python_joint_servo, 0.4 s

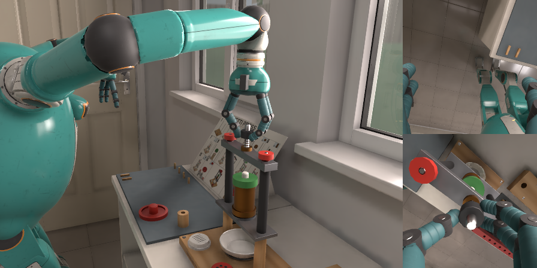R joints 77 104 -59 85 -75 97 -117, 395 -550 327, -1 0 -100, 52 -86 -1, 21, tips 0 -19 145, 12 20 146, -12 18 146. L joints 87 80 -57 127 -75 95 -22, 357 235 288, 0 0 -100, 0 -100 0, 126, tips 0 75 145, 12 -74 147, -12 -74 147. Torso joints 473. Base. Camera -100 -1084 521, 55 79 -27, 82 -57 1
right.servo_j([1.348, 1.807, -1.035, 1.492, -1.306, 1.702, -2.045])
right.gripper.move(0.021)
right.move_thumb(0.000, -0.019, 0.145)
right.move_index(0.012, 0.020, 0.146)
right.move_middle(-0.012, 0.018, 0.146)
left.servo_j([1.515, 1.399, -0.992, 2.210, -1.314, 1.653, -0.382])
left.gripper.move(0.126)
left.move_thumb(0.000, 0.075, 0.145)
left.move_index(0.012, -0.074, 0.147)
left.move_middle(-0.012, -0.074, 0.147)
torso.move(0.473)
base.move(0.000, 0.000, 0.000)

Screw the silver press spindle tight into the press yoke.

right.servo_j([1.335, 1.795, -1.021, 1.475, -1.313, 1.706, -1.145])
right.gripper.move(0.005)
right.move_thumb(0.000, 0.002, 0.136)
right.move_index(0.012, 0.005, 0.141)
right.move_middle(-0.012, 0.004, 0.141)
left.servo_j([1.516, 1.396, -0.992, 2.209, -1.314, 1.655, -0.380])
